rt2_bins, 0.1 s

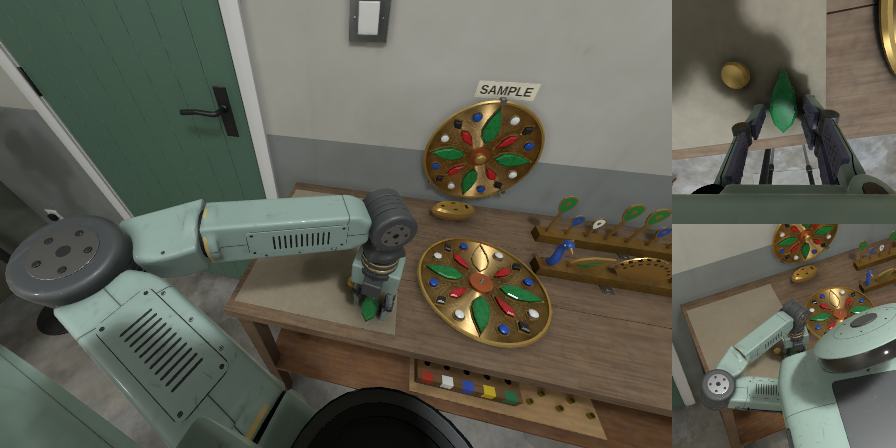R 509 75 807, 0 0 -100, 4 -100 0, 48. Base. Camera 231 33 1308, 65 29 -70, 41 -91 0

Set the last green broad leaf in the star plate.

0 128 128 128 128 128 127 195 128 128 128
